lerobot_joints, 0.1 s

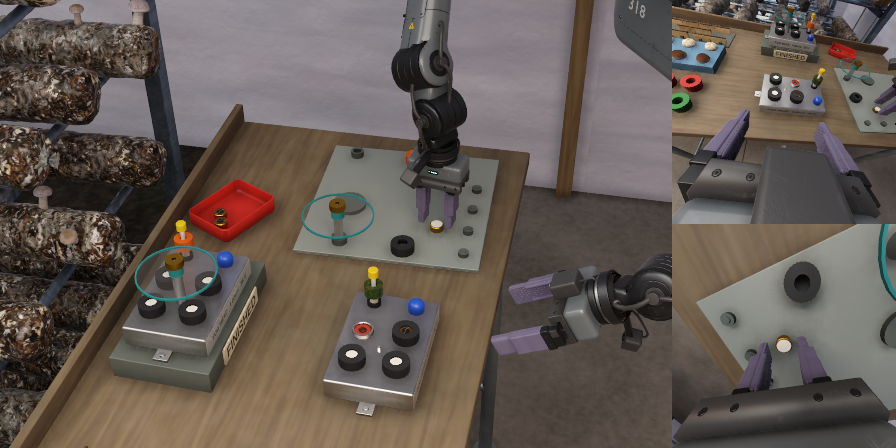R joints 48 73 -111 111 -32 -30 -112, 210 -384 38, 0 0 -100, 72 -70 0, 38. L joints 23 41 -109 120 52 -30 21, 277 11 162, 66 -56 -50, -64 -77 0, 94. Torso joints 638. Base. Camera 798 893 1111, -24 -75 -61, -94 33 -5
{"right_j1.pos": 47.8, "right_j2.pos": 73.5, "right_j3.pos": -111.0, "right_j4.pos": 111.4, "right_j5.pos": -31.9, "right_j6.pos": -29.8, "right_j7.pos": -112.0, "right_grip.pos": 40, "left_j1.pos": 22.7, "left_j2.pos": 41.3, "left_j3.pos": -108.7, "left_j4.pos": 119.6, "left_j5.pos": 52.0, "left_j6.pos": -30.0, "left_j7.pos": 21.5, "left_grip.pos": 100, "t1.pos": 638.0, "forward.pos": 0.0, "left.pos": 0.0, "turn_left.pos": 0.0}

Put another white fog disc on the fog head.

{"right_j1.pos": 47.0, "right_j2.pos": 72.3, "right_j3.pos": -111.1, "right_j4.pos": 109.8, "right_j5.pos": -30.8, "right_j6.pos": -29.5, "right_j7.pos": -112.3, "right_grip.pos": 40, "left_j1.pos": 22.7, "left_j2.pos": 41.3, "left_j3.pos": -108.7, "left_j4.pos": 119.6, "left_j5.pos": 52.0, "left_j6.pos": -30.0, "left_j7.pos": 21.5, "left_grip.pos": 100, "t1.pos": 638.0, "forward.pos": -0.1, "left.pos": 0.1, "turn_left.pos": 0.0}
